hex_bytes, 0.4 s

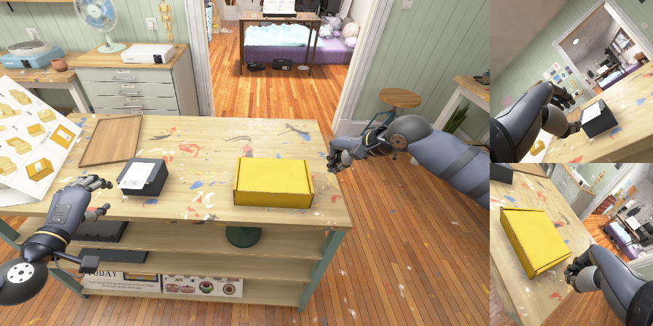R 251 445 472, -4 100 6, -45 -7 89, 0, tips 14 42 123, 22 52 126, 4 51 125, -13 51 122, -28 53 109. L -345 444 369, 4 64 76, -4 76 -64, 35, tips 15 -22 124, 21 -72 126, 4 -72 125, -13 -72 122, -27 -74 109. Base. Head -1 42. Camera 592, 0 67 74, 100 0 0

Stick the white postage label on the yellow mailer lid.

800800800800800800FFF8008008008008008008008008008008008008008008007DC8C9B99800800800A29800800800800800800800800800800800800800800800800800800800800
